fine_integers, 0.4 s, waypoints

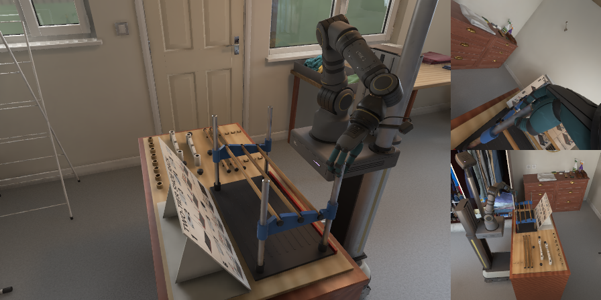R 321 395 296, 13 5 -99, 96 25 14, 13, tips 13 28 104, 19 55 104, 3 53 102. Base. Camera 754 856 704, -25 -82 -51, -95 30 -2
32124,39480,29649,18683,24339,1861,1331,1343,2821,10395,1889,5529,10366,314,5295,10200,0,0,0

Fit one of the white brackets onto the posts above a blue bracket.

33532,35567,34684,18876,24263,1651,3875,1289,1458,10396,1939,6608,10477,412,6447,10412,-3,5,0
